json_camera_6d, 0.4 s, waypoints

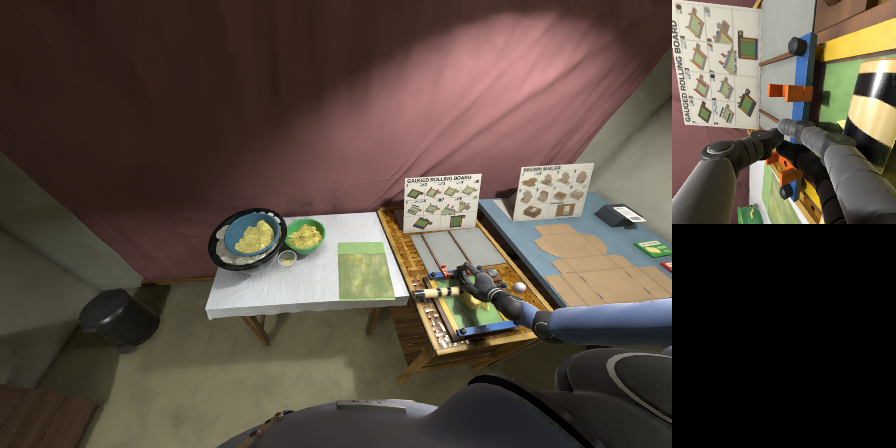R 544 210 979, -12 -24 96, 8 96 25, 0, tips 0 -12 176, 15 1 175, -15 0 175. Base. Camera 936, 0 -70 -72
{"arm": {"position": [0.544, 0.210, 0.979], "rotation": [0.990, -0.104, 0.098, 0.077, 0.965, 0.251], "gripper": 0.000, "thumb": [0.000, -0.012, 0.176], "index": [0.015, 0.001, 0.175], "middle": [-0.015, 0.000, 0.175]}, "base": [0.000, 0.000, 0.000]}

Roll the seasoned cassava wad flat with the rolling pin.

{"arm": {"position": [0.550, 0.237, 0.965], "rotation": [0.989, -0.110, 0.096, 0.079, 0.958, 0.277], "gripper": 0.000, "thumb": [0.000, -0.011, 0.175], "index": [0.015, 0.008, 0.178], "middle": [-0.015, 0.007, 0.177]}, "base": [0.000, 0.000, -0.001]}
